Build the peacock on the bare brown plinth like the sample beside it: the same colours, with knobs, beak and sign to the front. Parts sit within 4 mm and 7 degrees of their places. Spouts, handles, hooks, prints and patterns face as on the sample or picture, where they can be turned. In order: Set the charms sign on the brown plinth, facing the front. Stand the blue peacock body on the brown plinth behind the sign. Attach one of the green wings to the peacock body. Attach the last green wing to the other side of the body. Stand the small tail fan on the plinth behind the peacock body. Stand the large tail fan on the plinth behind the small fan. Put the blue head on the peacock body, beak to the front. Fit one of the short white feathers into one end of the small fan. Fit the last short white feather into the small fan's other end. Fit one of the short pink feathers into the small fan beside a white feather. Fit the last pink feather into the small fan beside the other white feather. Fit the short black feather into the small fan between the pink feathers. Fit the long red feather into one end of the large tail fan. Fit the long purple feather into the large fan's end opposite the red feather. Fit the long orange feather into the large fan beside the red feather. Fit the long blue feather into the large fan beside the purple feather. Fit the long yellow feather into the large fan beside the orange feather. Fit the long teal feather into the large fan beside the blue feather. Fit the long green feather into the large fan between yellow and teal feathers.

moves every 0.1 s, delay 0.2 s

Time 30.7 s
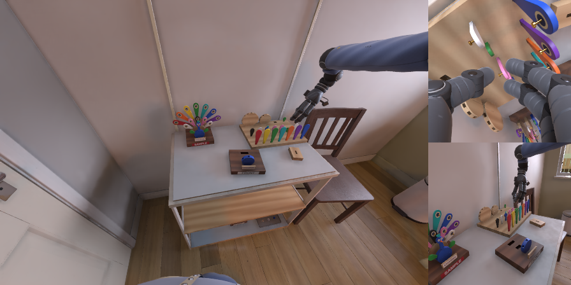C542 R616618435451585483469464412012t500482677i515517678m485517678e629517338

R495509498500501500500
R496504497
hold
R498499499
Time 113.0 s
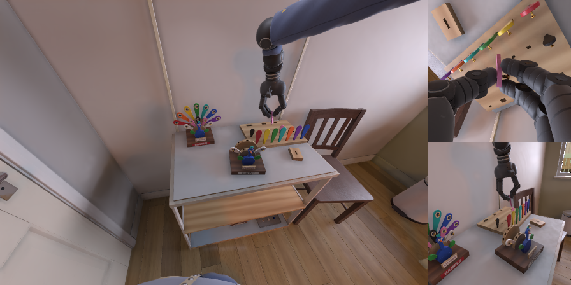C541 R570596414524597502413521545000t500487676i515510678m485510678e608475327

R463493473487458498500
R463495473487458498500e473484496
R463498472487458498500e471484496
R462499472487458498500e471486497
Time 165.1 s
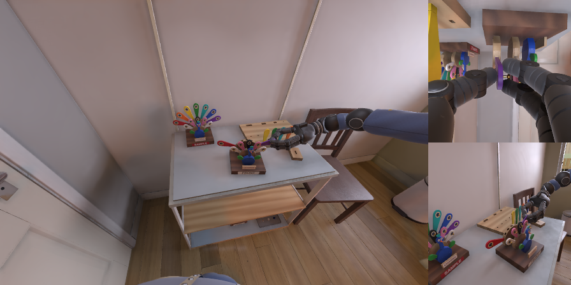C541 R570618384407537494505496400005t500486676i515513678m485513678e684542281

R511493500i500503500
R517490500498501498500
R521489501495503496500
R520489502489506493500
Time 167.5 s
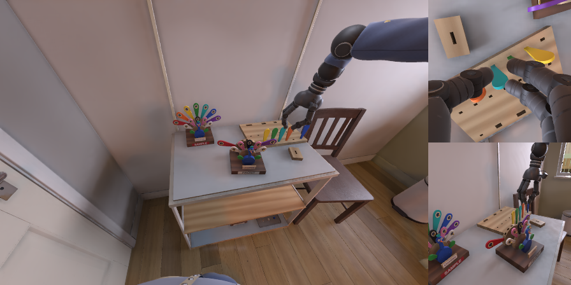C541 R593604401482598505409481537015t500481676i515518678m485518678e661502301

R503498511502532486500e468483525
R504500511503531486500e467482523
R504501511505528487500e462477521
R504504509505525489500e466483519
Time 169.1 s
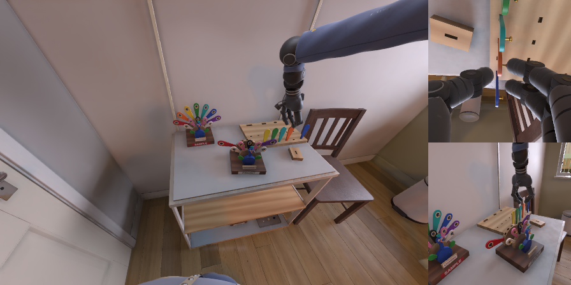C541 R599608411533594509481497598015t500481676i515518678m485518678e631487322

R505516501500500501500
R505517501
R504513501
R502508500t500503501i500495500m500496500
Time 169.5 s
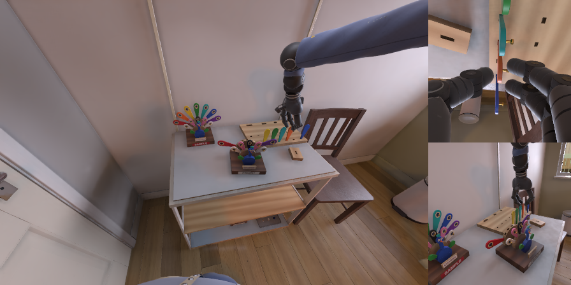C541 R601615411532594509481497598015t500481676i515518678m485518678e633492323

R501502500t500504501i500494500m500495500e499502502
R500500499t500504500i500494500m500495500
R499499499t500506500i500494500m500495500
Rt500506500i500494500m500495500
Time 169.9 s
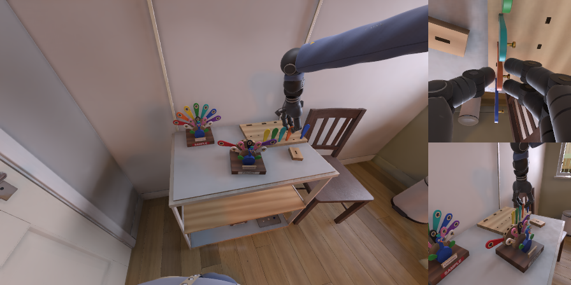C541 R603617411532594509481497598007t500484677i515513678m485514678e633492323

Rt500501500i500495500m500495500
Rt500505497i500495497m500496498
R499497499t500511494i500491495m500492496
R499492499t500517492i500489494m500490495
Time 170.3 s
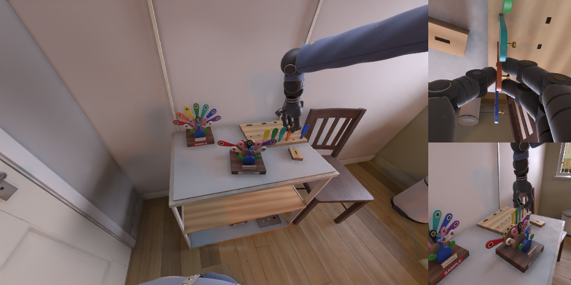C541 R603618411532594509481497598003t500485677i515510679m485511679e633492323

R499486499
R499479499499498499500i500488495m500490495
R499473499498496499500
R497465499496491498500e490480494
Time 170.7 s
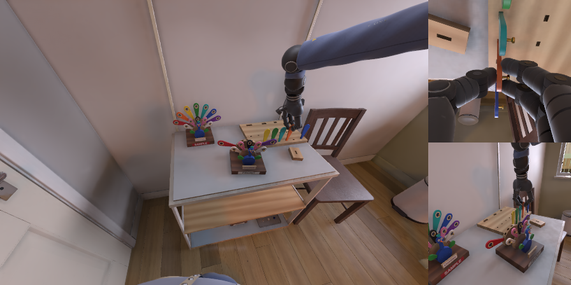C541 R603613411532594509480498598001t500487676i515510678m485511678e633490322

R494457498494485497500e477464490
R486451496491478496500e468458490
R477451494489473495500e467463493
R466460491486470495500e465471499
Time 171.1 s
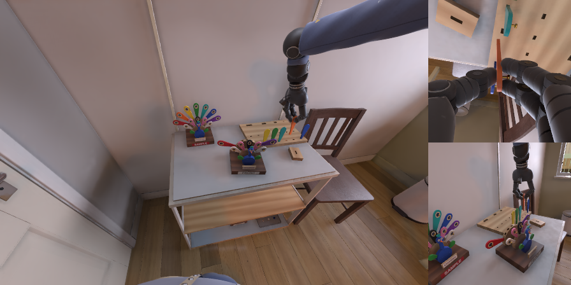C541 R600597411534594508460506592001t500487676i515510678m485511677e625476317

R456470489485467495500e461476504
R449481488483465495500e457481507
R447487487482463495500e455484510
R446494487481461495500e454487511
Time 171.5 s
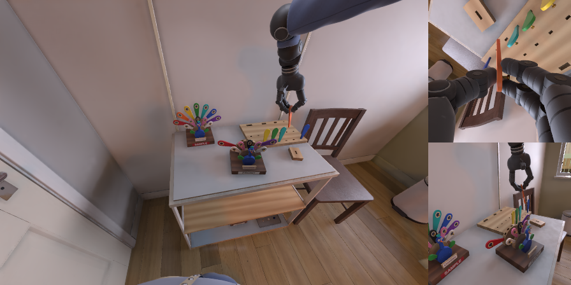C541 R584584407537593506425526560001t500487676i515510678m485511677e610465317

R445497487481460495500e453489511
R445501486480460496500e451492512
R446503486479461496500e451494511
R445505486479461497500e449496511
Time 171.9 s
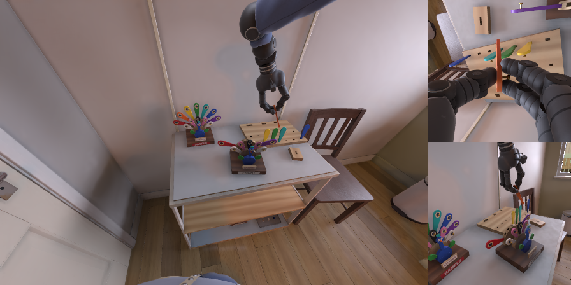C541 R565582402541591504409540510001t500487676i515510678m485511677e595460319

R445507487478461497500e448498510
R446508486478461497500e447500509
R446510486479463498500e447502508
R446511486479465498500
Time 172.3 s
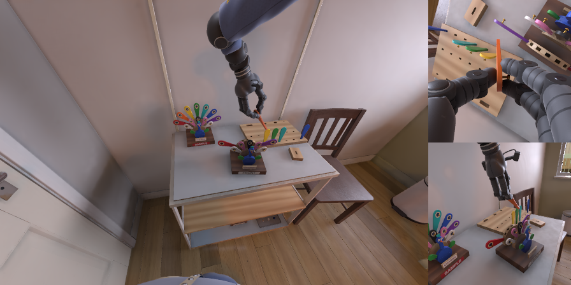C541 R543585396544590500424538448001t500487676i515510678m485511677e574457323

R446512486480467499500
R449513486482470499500
R453514486484474499500
R459515487487479500500e460509503
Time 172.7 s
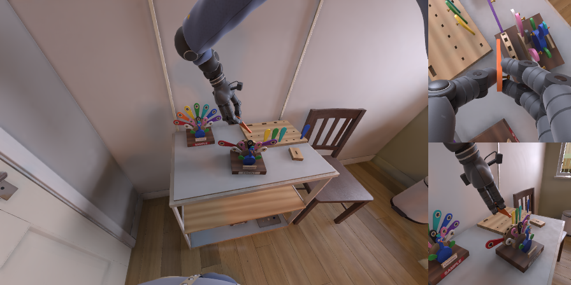C541 R521590390548588497461518410001t500487676i515510678m485511677e551458325

R467516489490484500500
R482516492492488500500
R494517494494491500500
R502513496496494501500
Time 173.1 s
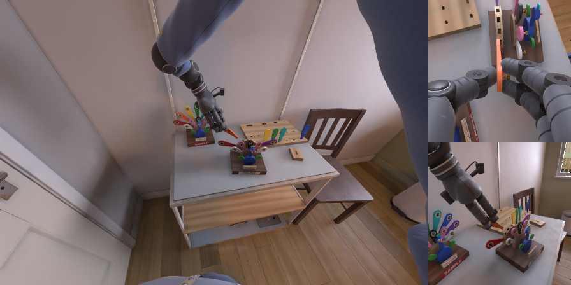C541 R506598385550586495491500400001t500487676i515510678m485511677e533462326

R505508497498497501500
R504502499
hold
hold
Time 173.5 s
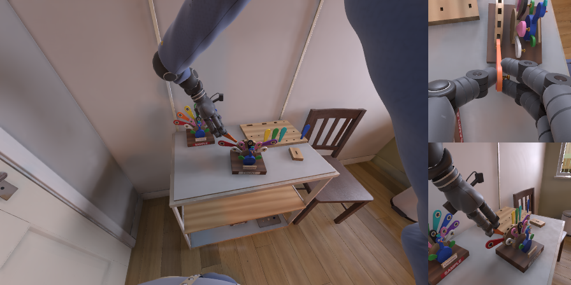C541 R507602384550587495497496400001t500487676i515510678m485511677e534464327

hold
R501499498
R503500498501500499500
R504500498
R503500498
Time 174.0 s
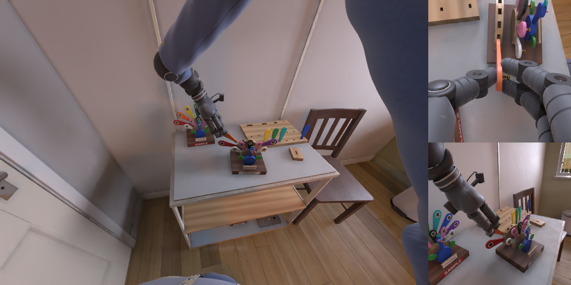C541 R507602384550587495496496400001t500487676i515510678m485511677e534463327

R502500498501500500500
R502501498
R502501499
R502501500
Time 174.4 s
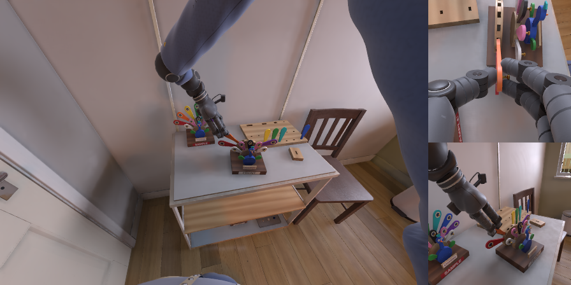C541 R509603384550586496496497400001t500487676i515510678m485511677e535463327

R502501500
R502501499
hold
R501500499
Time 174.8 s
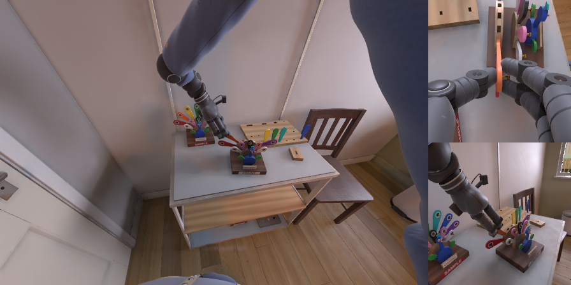C541 R510604384550586496496498400001t500487676i515510678m485511677e536464328

hold
hold
hold
hold
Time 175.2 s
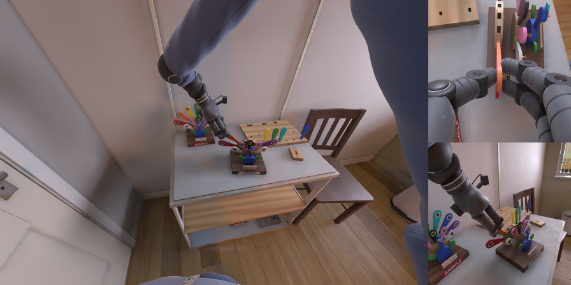C541 R510604384550586496496498400001t500487676i515510678m485511677e537464328

hold
R500499498
hold
R500499499
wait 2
R504500499500500502500
R508500499500500503500
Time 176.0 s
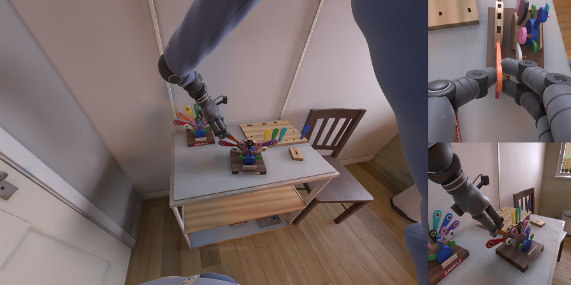C541 R510604384550586496496498400001t500487676i515510678m485511677e537464328

R511501498501501503500
R509502498501501503500
R507503499
R506504499
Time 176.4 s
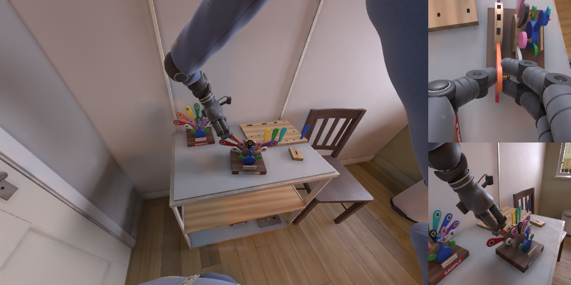C541 R514605383547588496496498400001t500488676i515510678m485511677e542463329

hold
R502501499
hold
hold
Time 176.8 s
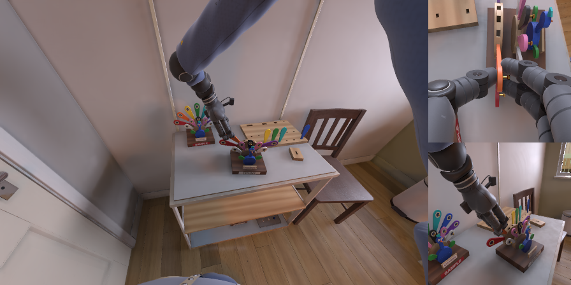C541 R515606384546589497496498400000t500488676i515510678m485511677e546463329

R501501499t500511495i500491496m500492497
R500500499t500504499i500497499m500497500
R500499499t500499500i500501500m500501500
R500499499t500498500i500502500m500502500
Rt500497500i500503500m500503500
R498498498t500496500i500504500m500504500
R495493499t500496500i500506500m500504500
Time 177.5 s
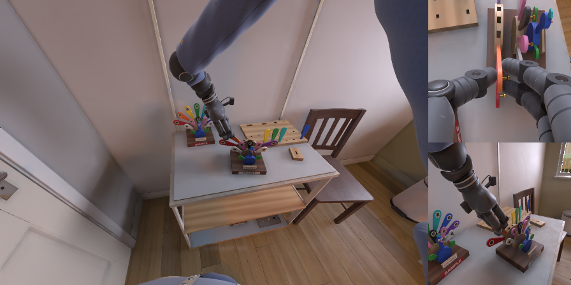C541 R515606384546589496496498400005t500485676i515512678m485513678e546463329

R492486500i500504500
R490478500501501500500e492491491
R492472502502504501500t500499500i500501500e495488488
R508473506505510502500
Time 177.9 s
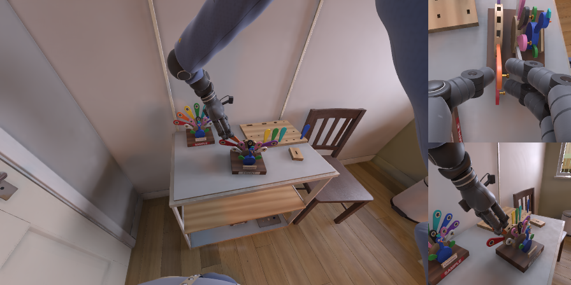C541 R514603384546589496496498400013t500481676i515517678m485517678e545462328

R528479511508516502500t500499500i500501500m500501500
R545487513511522503500
R552493514513526504500
R555496513515530505500e563505500
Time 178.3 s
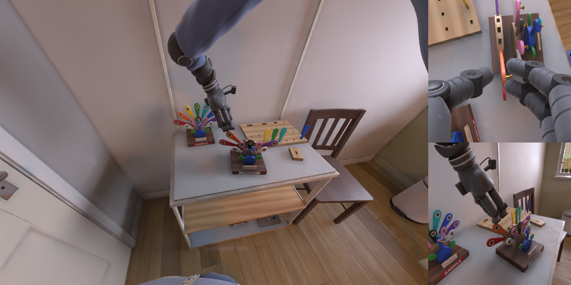C541 R520593387543590497479506402015t500480676i515518678m485518678e556457324

R554497513515533505500e562507498
R553498513515536505500e562511498
R553500513515538505500e563515497
R553501513515540506500e563517495
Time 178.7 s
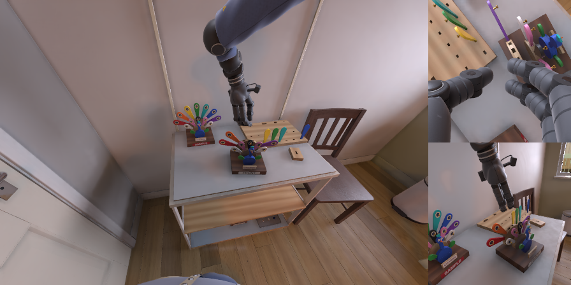C541 R539592393536593498443520420016t500480676i515518678m485518678e576458323

R552501512514540506500e561519492
R552501512513541506500e558520491
R551502511512541507500e555522490
R551502512511542507500e553523488
